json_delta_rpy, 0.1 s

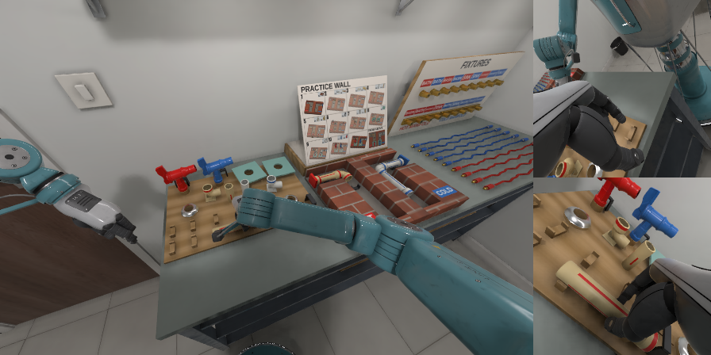R 458 70 36, 0 1 -100, 94 34 0, 10, tips 16 29 124, 15 66 125, 7 43 70. L 363 341 123, 0 1 -100, 20 98 1, 29, tips 15 -17 124, 15 -77 125, 6 -44 74. Base. Head 0 43. Camera 154 0 510, 73 0 -68, 0 -100 0

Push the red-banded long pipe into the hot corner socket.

{"right": {"position": {"x": 0.0, "y": 0.0, "z": 1.0}, "grip": 0.00, "middle": {"middle_x": 0.1, "middle_y": 0.1, "middle_z": -1.8}}}
